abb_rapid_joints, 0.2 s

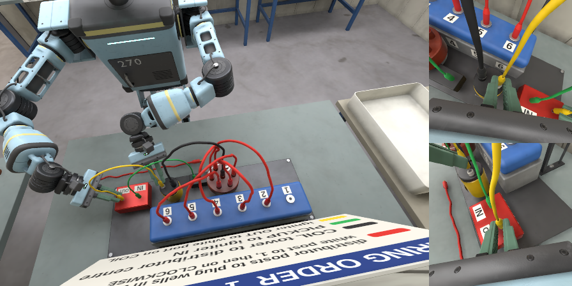R joints 95 36 -85 71 -62 49 -57, 631 -125 87, 20 71 -68, 96 -27 0, 11. L joints 107 11 -99 88 -139 85 99, 614 35 126, 69 19 -70, 26 -96 0, 11. Torso joints 455. Base. Camera 905 207 765, -54 5 -84, 16 99 -4
T_ROB_R: MoveAbsJ [95.3,35.9,-85.5,70.8,-62.1,48.6,-56.6], vmax, fine, tool0;
T_ROB_R: g_MoveTo 10.9;
T_ROB_L: MoveAbsJ [106.9,11.0,-98.8,88.4,-138.8,85.4,99.1], vmax, fine, tool0;
T_ROB_L: g_MoveTo 10.9;
Set_torso [454.8];
Set_base [0.0,0.0,0.0];

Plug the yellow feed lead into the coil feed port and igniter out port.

T_ROB_R: MoveAbsJ [94.5,35.1,-85.6,69.3,-62.2,48.7,-57.4], vmax, fine, tool0;
T_ROB_R: g_MoveTo 0.0;
T_ROB_L: MoveAbsJ [105.8,10.8,-99.0,87.2,-139.0,84.4,98.8], vmax, fine, tool0;
T_ROB_L: g_MoveTo 0.0;
Set_base [0.0,0.2,0.0];
